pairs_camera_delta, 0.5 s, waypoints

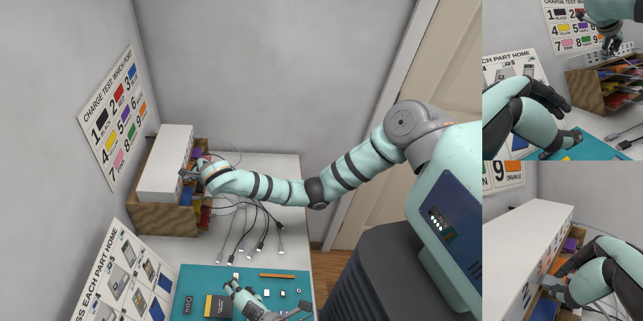R -156 49 911, -61 47 64, 15 -72 68, 2, tips 10 29 104, 13 49 106, 6 37 53. L 0 305 729, -17 -1 99, 84 52 15, 26, tips 13 -20 104, 18 -58 105, 4 -58 105. Base. Camera 875, 0 -70 -71

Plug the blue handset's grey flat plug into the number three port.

R: position x=-6 y=+2 z=+0 rotation rx=+0.0 ry=+0.0 rz=+0.0 grip=-2 thumb thumb_x=+8 thumb_y=+29 thumb_z=-14 index index_x=+6 index_y=-30 index_z=-17 middle middle_x=+0 middle_y=+1 middle_z=+0 | L: position x=-1 y=+0 z=+0 grip=+1 thumb thumb_x=+0 thumb_y=+0 thumb_z=+0 index index_x=+0 index_y=+0 index_z=+0 middle middle_x=+0 middle_y=+0 middle_z=+0 | base forward=+0 left=+0 turn_left=+0.0
